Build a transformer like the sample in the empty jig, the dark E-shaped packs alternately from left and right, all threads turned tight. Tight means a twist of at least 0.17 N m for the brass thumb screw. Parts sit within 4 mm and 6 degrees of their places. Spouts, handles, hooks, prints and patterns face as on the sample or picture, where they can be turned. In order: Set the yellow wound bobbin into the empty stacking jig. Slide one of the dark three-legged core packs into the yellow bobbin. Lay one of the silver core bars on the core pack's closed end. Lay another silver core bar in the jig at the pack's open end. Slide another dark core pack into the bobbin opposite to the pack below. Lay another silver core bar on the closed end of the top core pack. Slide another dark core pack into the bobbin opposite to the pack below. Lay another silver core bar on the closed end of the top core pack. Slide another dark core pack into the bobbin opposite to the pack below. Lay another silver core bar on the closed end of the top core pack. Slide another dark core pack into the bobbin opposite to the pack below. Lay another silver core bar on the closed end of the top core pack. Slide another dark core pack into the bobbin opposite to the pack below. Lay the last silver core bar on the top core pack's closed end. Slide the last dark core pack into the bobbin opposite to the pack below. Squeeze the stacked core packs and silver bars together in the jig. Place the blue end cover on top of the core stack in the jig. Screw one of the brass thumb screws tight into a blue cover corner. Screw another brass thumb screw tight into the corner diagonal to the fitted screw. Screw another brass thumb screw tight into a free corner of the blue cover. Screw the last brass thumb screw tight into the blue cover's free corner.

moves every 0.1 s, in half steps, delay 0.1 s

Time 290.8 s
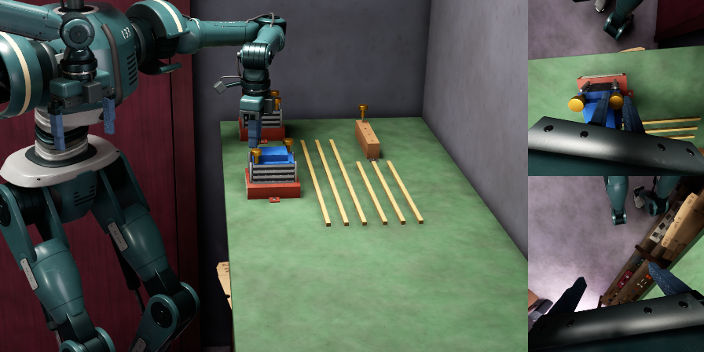C523 R411643635499600500565500576110e342568613 L494677721499600503543498590023e502627794

L500498500498620504500
L500498500498618504500
L500498500498606504500e500490502
L500498500498584504511
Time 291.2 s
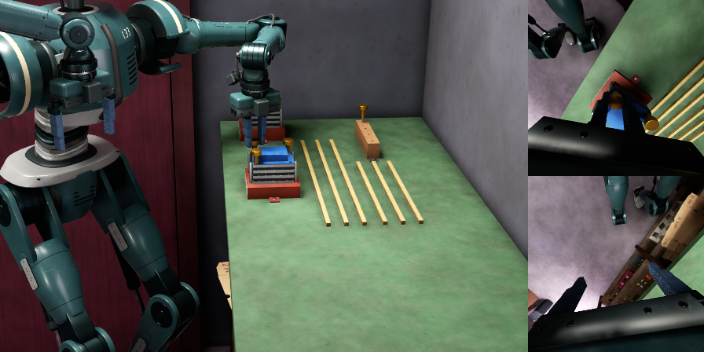C523 R411643635499600500565500576110e342568613 L494677721500600503593499537023e502627794

L500498500498548504500
L500500500498510504500
L498500500500468500500
L498500500500436500500
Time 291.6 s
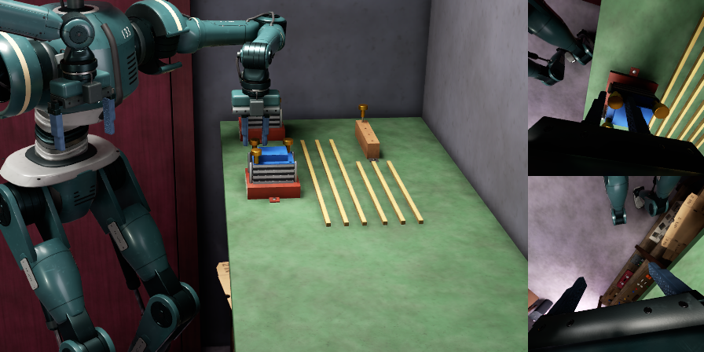C523 R411643635499600500565500576110e342568613 L494677721499600502599501513034e502626794

L500500500502410498500
L500500500502390498500
L500500500502382498500
L500500500502380498500
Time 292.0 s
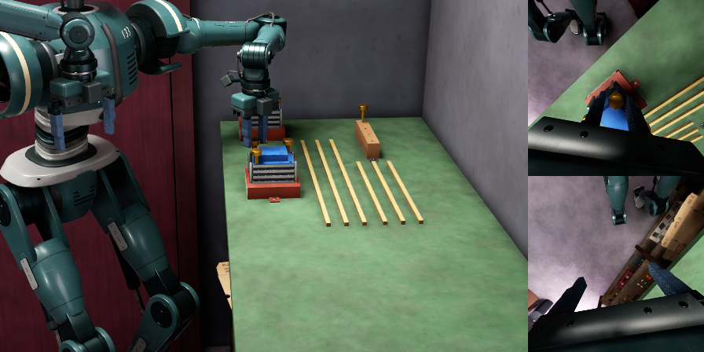C523 R411643635499600500565500576110e342568613 L494677721499600503569499573034e502626794

L500500500502382498500
L500500500502382498500
L500500500502380498500
L500500500502380496500e500496504
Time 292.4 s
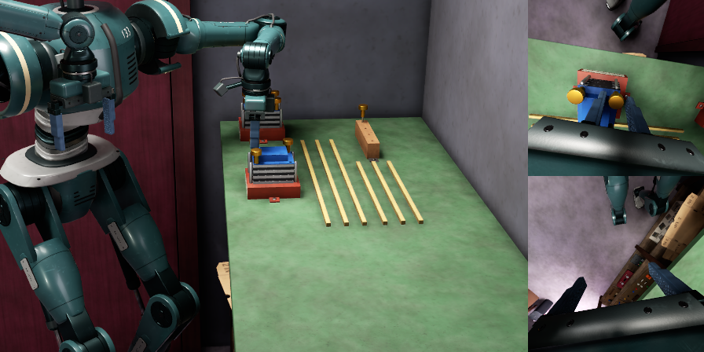C523 R411643635499600500565500576110e342568613 L494677721499600503490497599034e502627794

L500500500502380496500
L500500500502382498500
L498502500502382498500
L500500500502382496500
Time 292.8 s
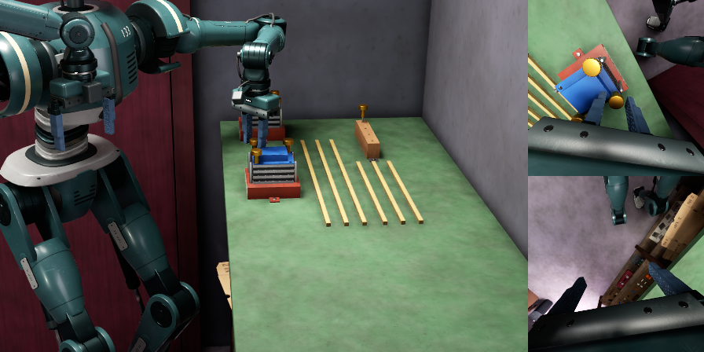C523 R411643635499600500565500576110e342567613 L494677721498600503417497556034e502627794

L500500500502382496500
L500500500500382498500
L500500500500380498500e498496502
L500500500502380498500
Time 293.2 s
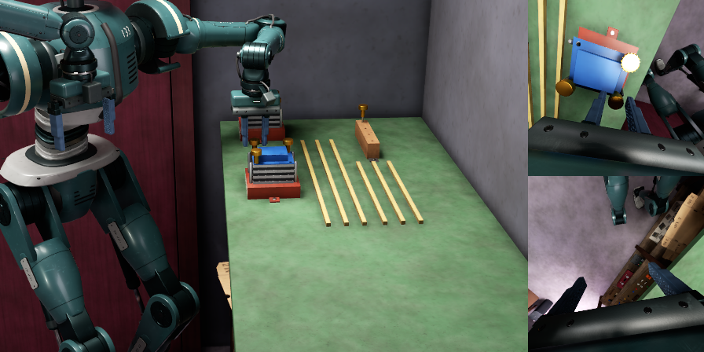C523 R411643635499600500565500576110e342567613 L493677721499600502403499474034e502627794

L500500500502380498500
L500500500502382498500
L500498500502380496500
L500500500502380498500e502494496
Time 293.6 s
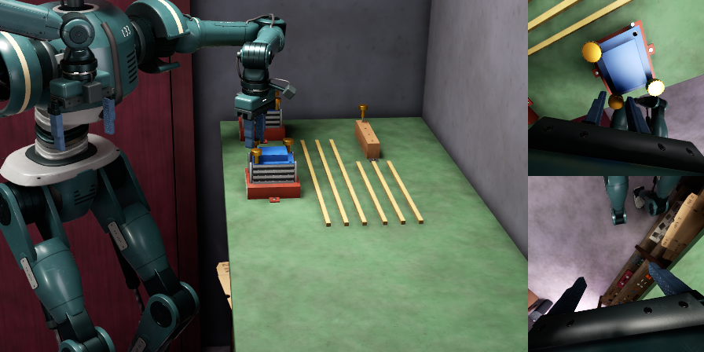C523 R411643635499600500565500576110e342567613 L494677721499600502457501410034e502627794

L500500500502380498500
L500500500502382498500
L500500500502382498500
L500500500502382498500
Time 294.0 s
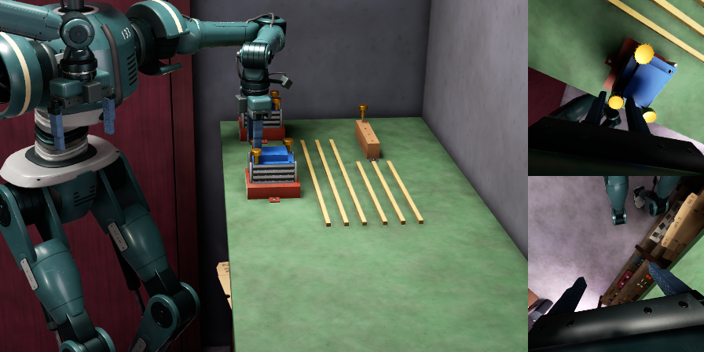C523 R411643635499600500565501576110e342568613 L493677721499600502541503409034e502627794

L500500500502394498500
L500500500502414498477
L500500500502450498500
L500500500500482500500
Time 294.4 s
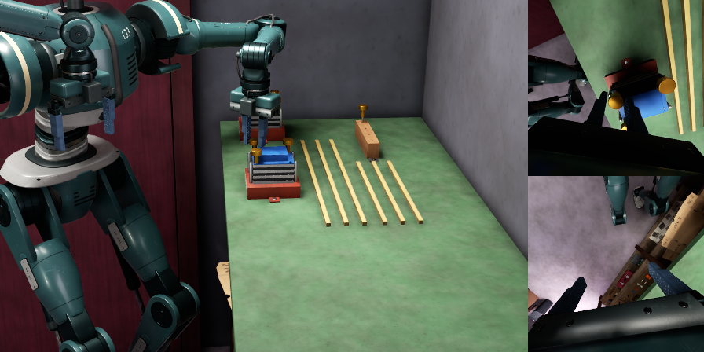C523 R411643635499600500565500576110e342568613 L494677721499600503590502456026e502627794

hold
hold
L500500500500500500500
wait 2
L500500500500534502500
L500500500498570502500
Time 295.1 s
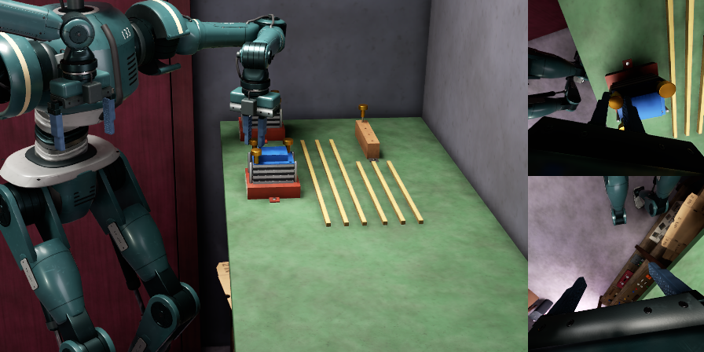C523 R411643635499600500565500576110e342568613 L494677721499600502591502459023e502627794

L500500500498596502500
L500500500498610504500
L500500500498618504500e500492498
L500500500498618504500
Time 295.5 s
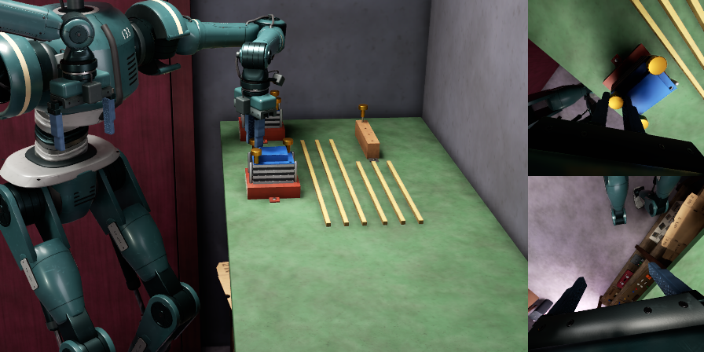C523 R411643635499600500565500576110e342568613 L494677721499600502549502413023e502628794

L500500500498618502500
L500500500498620502500
L500500500498620504500
L500500500498618504500
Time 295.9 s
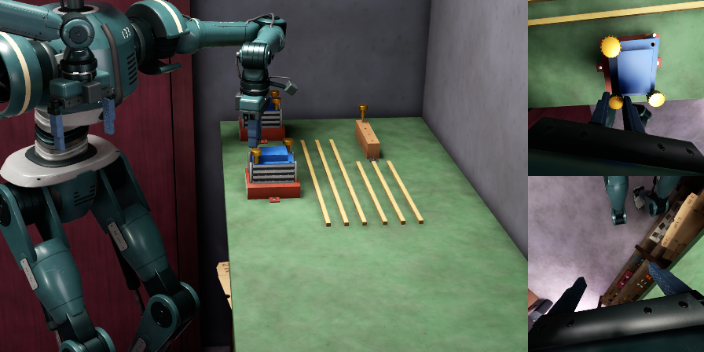C523 R411643635499600500565500576110e342568613 L494677721500600503466502406023e502627794

L500500500498618504500
L500500500496620504500
L500500500496620506500
L500500500498618506500e498494506
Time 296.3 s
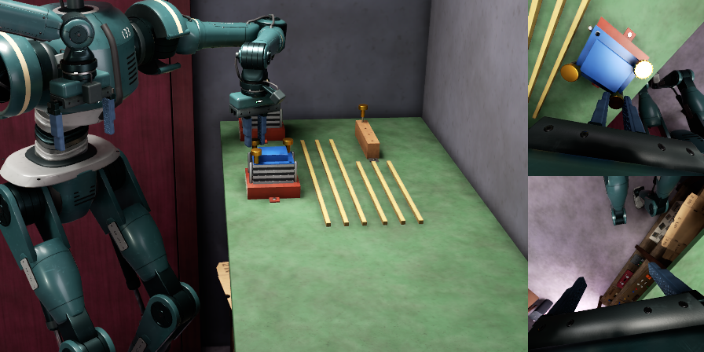C523 R411643635499600500565500576110e342568613 L494677721500600503406501465023e502627794

L500500500498618506500
L500500500500620506500
L500500500500620506500
L500500500500618506500
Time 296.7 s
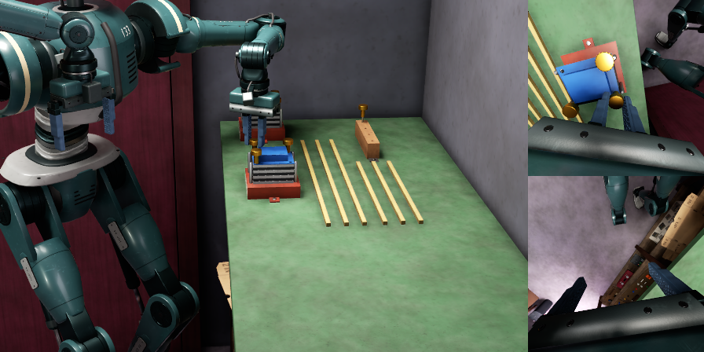C523 R411643635499600500565500576110e342567613 L494677721500600502418499557023e502627794

L500500500500620506500
L500500500500620504500
L500500500500620504500e502496498
L500500500500618504500
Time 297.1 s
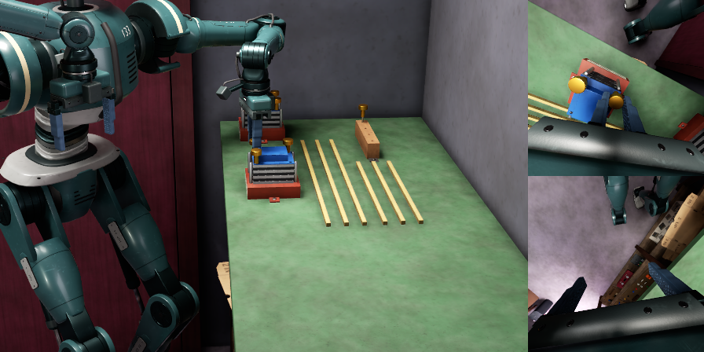C523 R411643635499600500565500576110e342567613 L494677721499600502480498598023e502627794

L500500500500618504500
L500498500498620502500
L500498500498620502500
L500498500498616504500
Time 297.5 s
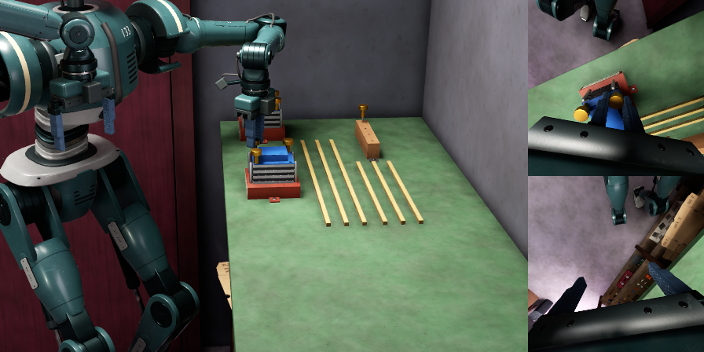C523 R411643635499600500565500576110e342567613 L494677721499600503561498579023e502627794

L500498500498604504500
L500498500498586504511e500490502
L500498500498550504500
L500498500498510504500
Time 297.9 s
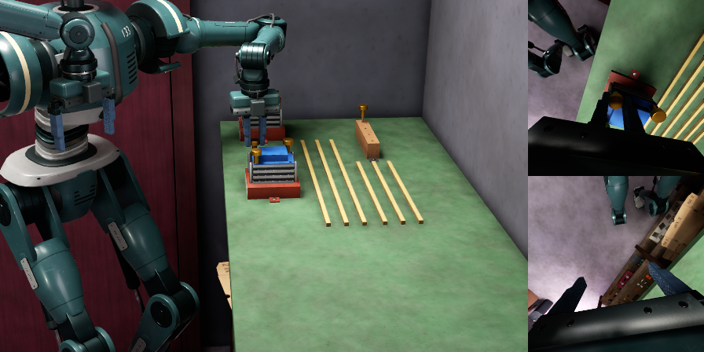C523 R411643635499600500565501576110e342568613 L494677721500600503599499516024e502626794

L498500500500468502500
L498502500500436500500
L500502500502408498500
L500500500502390498500
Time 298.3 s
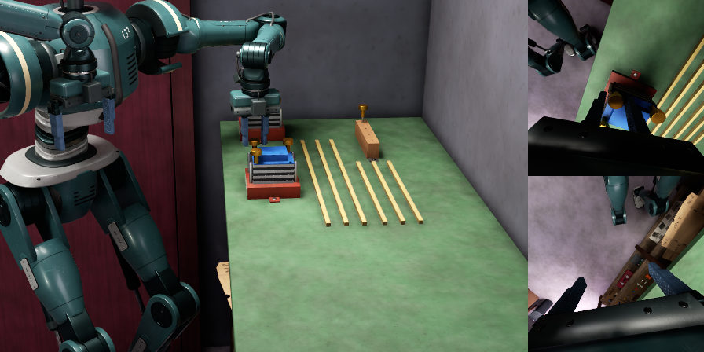C523 R411643635499600500565500576110e342568613 L493677721499600502595500531034e502626794

L500500498502384498500
L500500500502382498500
L500500500502382498500
L500500500502380498500
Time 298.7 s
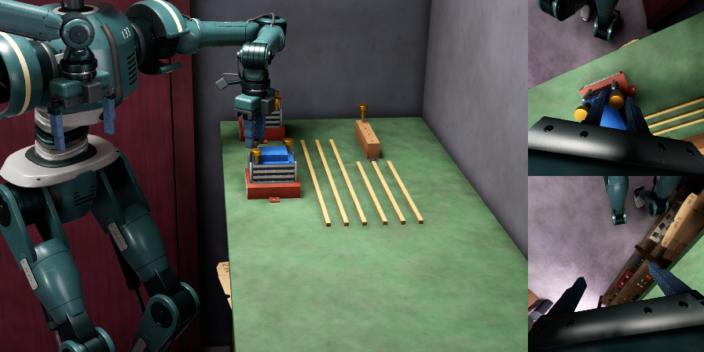C523 R411643635499600500565500576110e342568613 L494677721499600503542498591034e502627794

L500500500502380496500
L500500500502382496500e500496504
L500500500500380498500
L500500500500380498500
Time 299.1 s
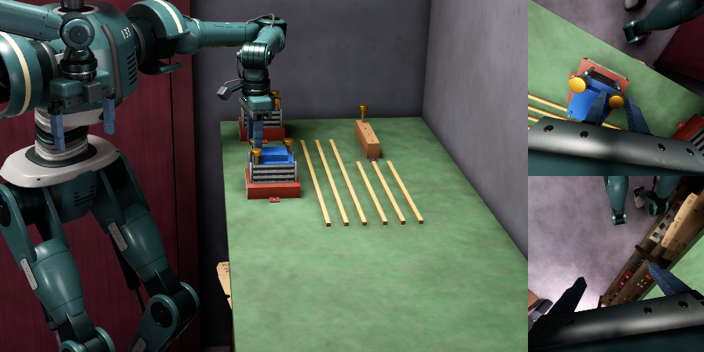C523 R411643635499600500565500576110e342568613 L494677721499600503449497586034e502626794

L500500500502380498500
L500500500502382498500
L500500500502382498500
L500500500502382498500
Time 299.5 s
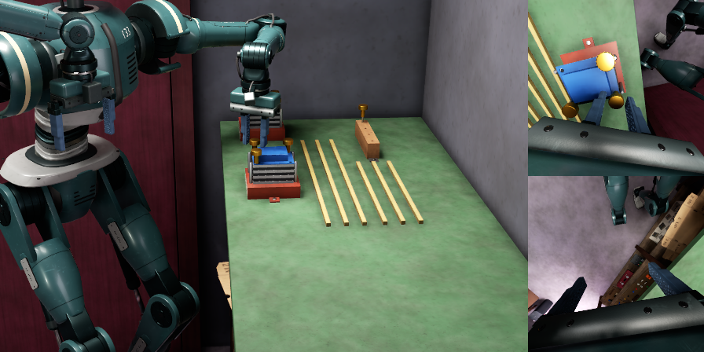C523 R411643635499600500565500576110e342568613 L494677721499600502404498527034e502627794

L498500500502380498500e500494502
L500500500502382498500
L500500500502382496500
L500500500502380496500
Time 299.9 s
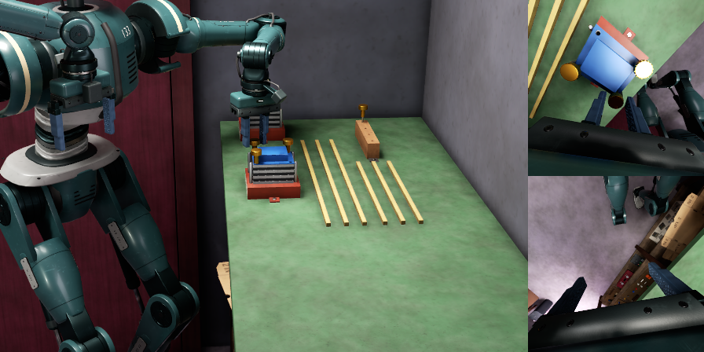C523 R411643635499600500565500576110e342567613 L493677721499600502417500444034e502626794

L500500500502380498500
L500500500502382498500
L500500500502380498500
L500500500502380498500
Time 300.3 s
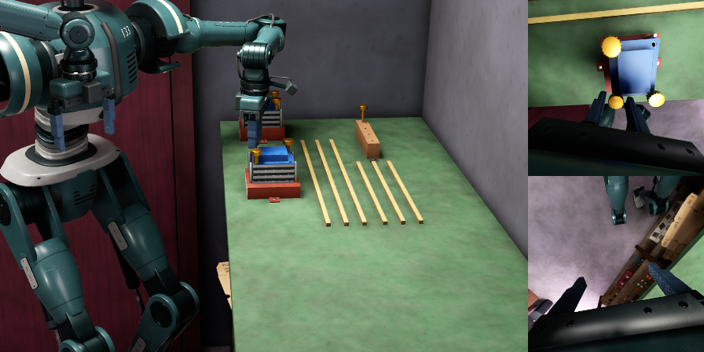C523 R411643635499600500565500576110e342567613 L493677721499600502488502401034e502627794

L500500500502382498500e502492500
L500500500502384498500
L500498500502394498500
L500500500502414498477
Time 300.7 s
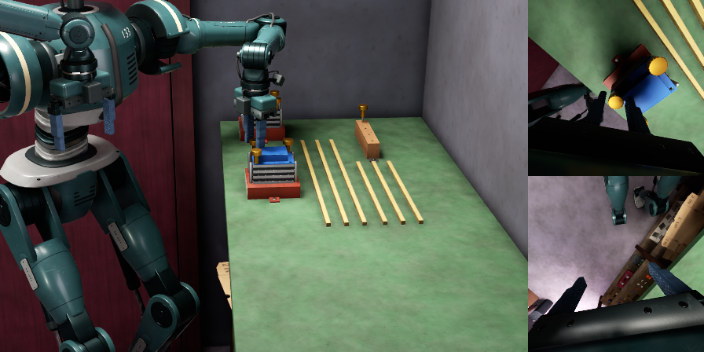C523 R411643635499600500565501576110e342568613 L493677721499600502568502426034e502626794

L500502500500450498500
L500500500500482500500
hold
hold
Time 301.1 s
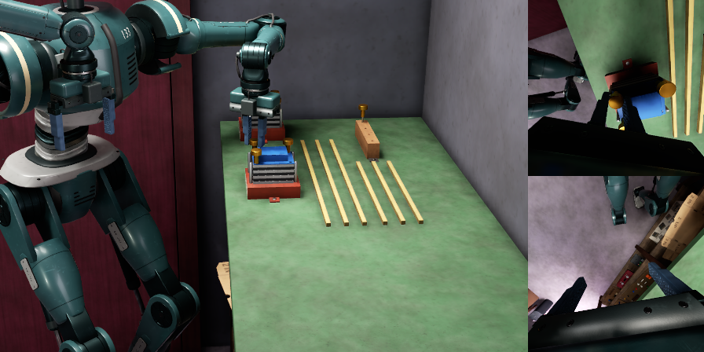C523 R411643635499600500565500576110e342568613 L493677721499600502591502460023e502627794

hold
L500500500500534502500
L500500500500568502500
L500500500500596502500
L500500500498610504500
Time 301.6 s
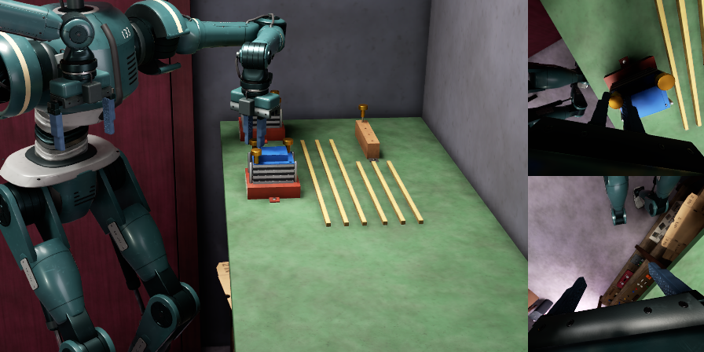C523 R411643635499600500565500576110e342568613 L493677721500600502579502439023e502627794

L500500500498616504500
L500500500500618504500
L500500500500620504500
L500500500498620504500
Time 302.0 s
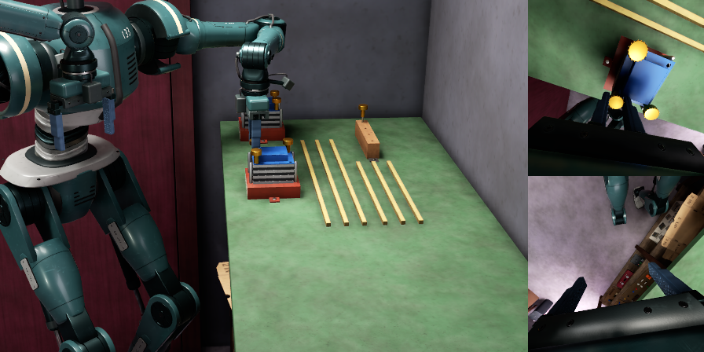C523 R411643635499600500565500576110e342568613 L493677721500600502509502400023e502627794

L500500500498620504500e500492500
L500500500498620504500
L500500500498618504500
L500500500496620504500
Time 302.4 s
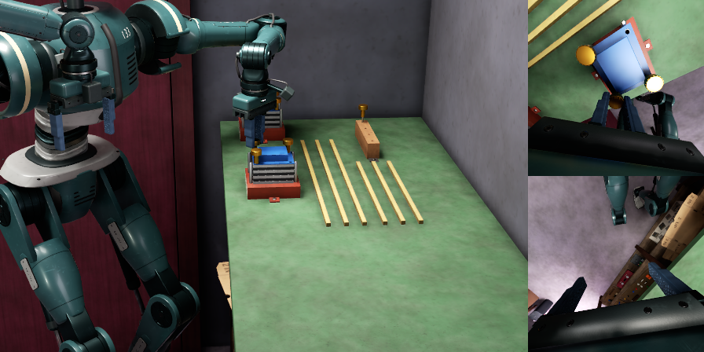C523 R411643635499600500565500576110e342568613 L493677721500600503430502429023e502627794

L500498500496620506500
L500498500498618506500
L500498500498618506500
L500500500498620506500
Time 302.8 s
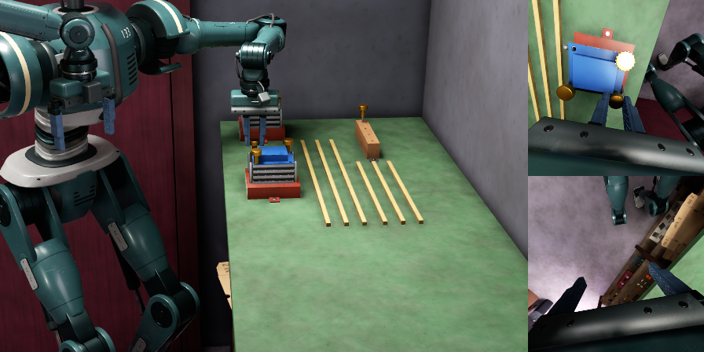C523 R411643635499600500565500576110e342568613 L494677721500600503400500507023e502627794

L500500500500620506500
L500498500500620504500e502492496
L498498500500620504500
L498498500500618504500
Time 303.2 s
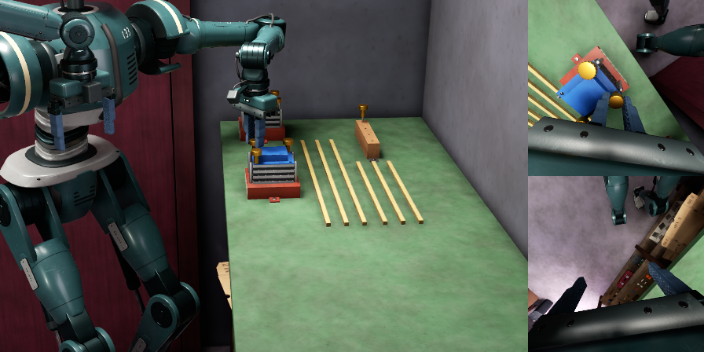C523 R411643635499600500565501576110e342568613 L494677721500600502441499581023e502626794

L498498500500620504500
L498498500500620504500
L498498500500620504500
L498498500500620504500
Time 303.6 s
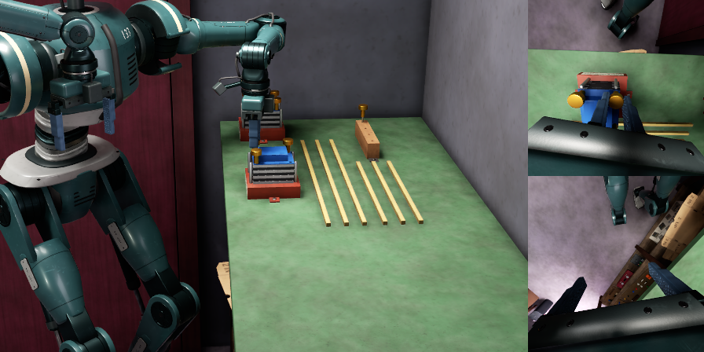C523 R411643635499600500565500576110e342568613 L494677721500600502523498597023e502626794

L498498500500620504500
L498498500498616504500
L498498500498604504500e498494502
L500498500498586504511
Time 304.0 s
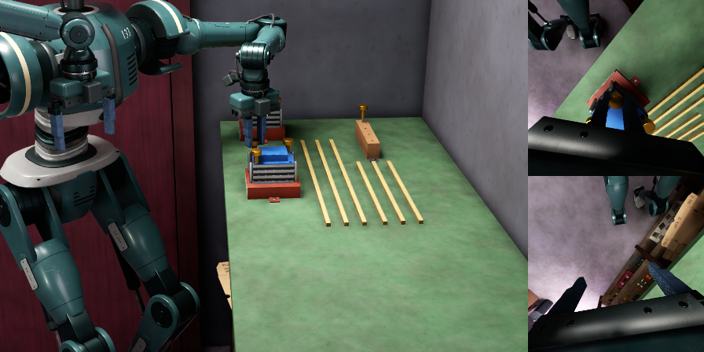C523 R411643635499600500565500576110e342568613 L494677721500600503589499546023e502627794

L500498500500548504500
L500498500500510504500
L500500500500468502500
L500500500500436500500
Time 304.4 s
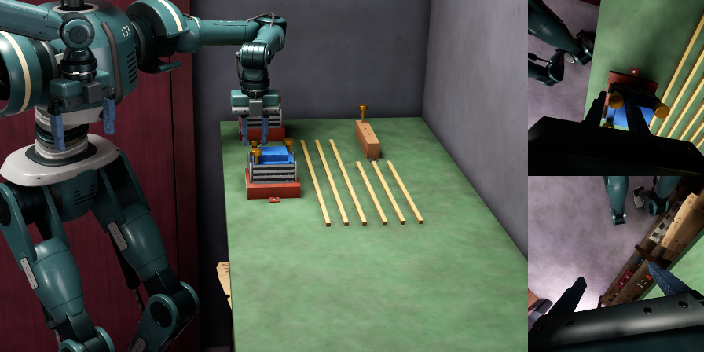C523 R411643635499600500565500576110e342567613 L494677721499600502599501512034e502626794

L500500500502408498500
L500500500502390498500
L500500500502384498500
L500500500502380498500e502492500
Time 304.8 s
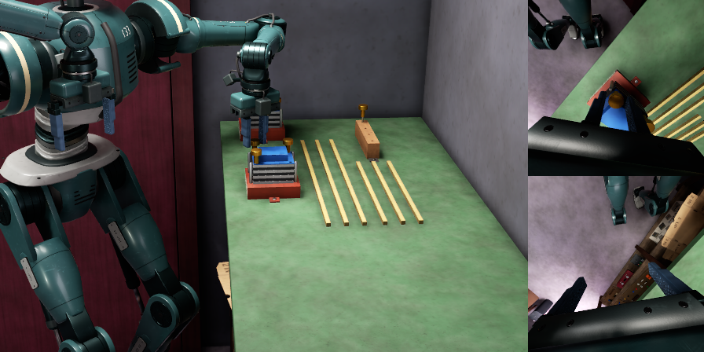C523 R411643635499600500565500576110e342567613 L494677721499600502576499565034e502627794

L500500500502380498500
L500500500502382496500
L498500500502382498500
L500500500502382498500
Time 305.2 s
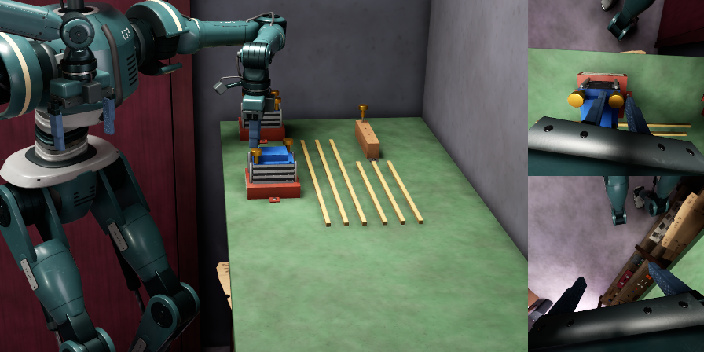C523 R411643635499600500565501576110e342568613 L494677721499600503500497600034e502626794

L500500500502380498500
L500500500502380496500
L500500500502382496500
L500500500502382498500
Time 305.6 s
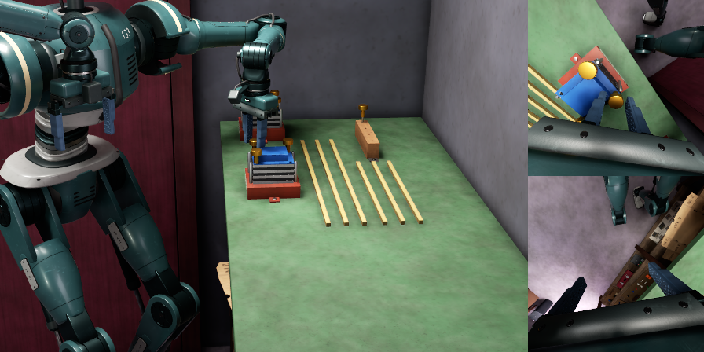C523 R411643635499600500565500576110e342568613 L493677721499600503424497565034e502627794

L500500500502380498500
L500500500502380496500
L500500500502382496500e500494502
L500500500502382498500
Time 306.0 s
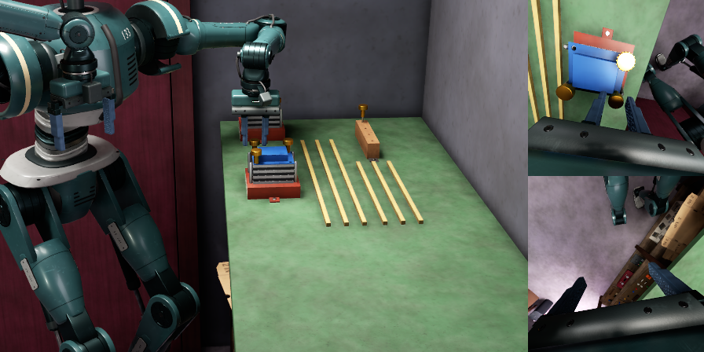C523 R411643635499600500565500576110e342568613 L493677721499600503404500473034e502627794

L500500500502382498500
L500500500502380498500
L500500500502380496500
L500500500502380496500
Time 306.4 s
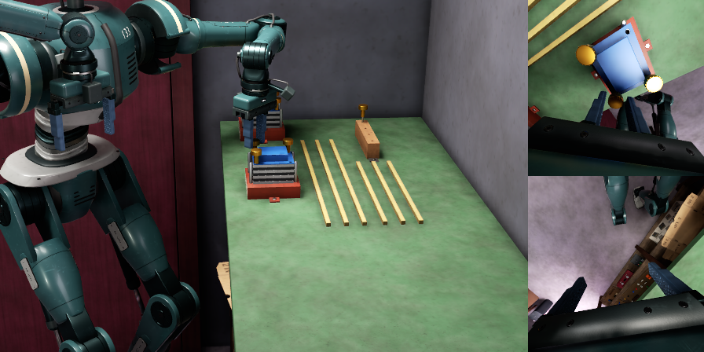C523 R411643635499600500565500576110e342568613 L493677721499600503448501415034e502627794

L500500500502382498500
L500500500502382498500
L500500500502380498500e500496504
L500500500502382498500
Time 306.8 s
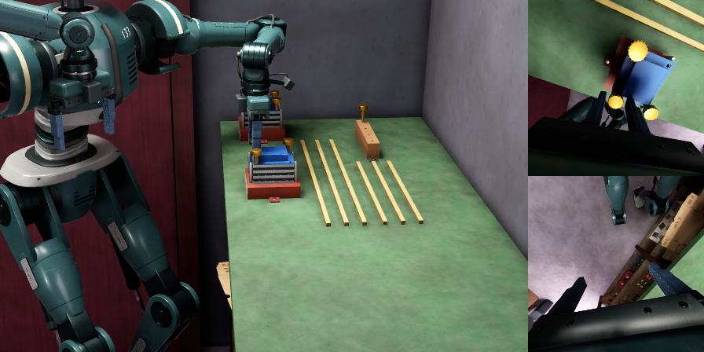C523 R411643635499600500565500576110e342568613 L493677721499600503541503409034e502627794

L500500500502394498500
L500500500502414498477
L500500500500448498500
hold
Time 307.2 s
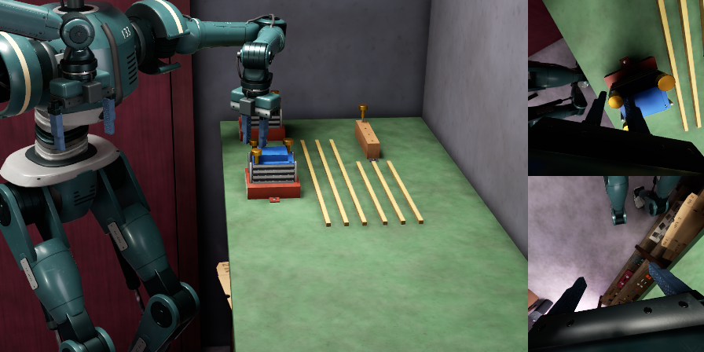C523 R411643635499600500565500576110e342568613 L494677721499600503588502452029e502627794

hold
hold
hold
L500500500500534500500
L500500500500570502500
